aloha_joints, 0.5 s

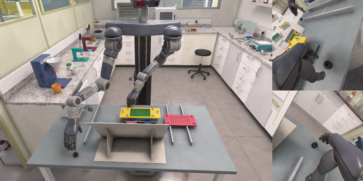R joints 37 32 -16 62 24 -60 -26, 580 -397 67, -1 1 -100, 100 0 -1, 96, tips 15 -21 118, 21 114 119, 4 115 121, -13 115 117, -28 112 97. L joints 19 -45 -55 107 -31 -43 -9, 198 -86 54, 0 1 -100, -76 64 1, 30, tips 15 -15 124, 15 -76 126, 6 -44 74, -10 -40 66, -22 -39 59. Torso joints 743. Base. Camera 1283 -4 854, -85 -4 -52, -3 100 -2
[0.332, -0.791, -0.958, 1.871, -0.542, -0.750, -0.161, 0.31, 0.015, -0.015, 0.124, 0.015, -0.076, 0.126, 0.006, -0.044, 0.074, -0.010, -0.040, 0.066, -0.022, -0.039, 0.059, 0.643, 0.559, -0.280, 1.089, 0.422, -1.051, -0.459, 1.00, 0.015, -0.021, 0.118, 0.021, 0.114, 0.119, 0.004, 0.115, 0.121, -0.013, 0.115, 0.117, -0.028, 0.112, 0.097, 0.743, 0.000, 0.000, 0.000]

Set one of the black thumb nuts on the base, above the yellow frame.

[0.327, -0.789, -0.948, 1.860, -0.538, -0.735, -0.158, 0.28, 0.015, -0.017, 0.124, 0.015, -0.076, 0.125, 0.006, -0.044, 0.075, -0.010, -0.040, 0.067, -0.021, -0.039, 0.059, 0.541, 0.798, -0.261, 0.633, 0.496, -0.838, -0.525, 1.00, 0.015, -0.021, 0.118, 0.021, 0.115, 0.119, 0.004, 0.115, 0.121, -0.013, 0.115, 0.117, -0.028, 0.111, 0.097, 0.743, 0.000, 0.000, 0.000]
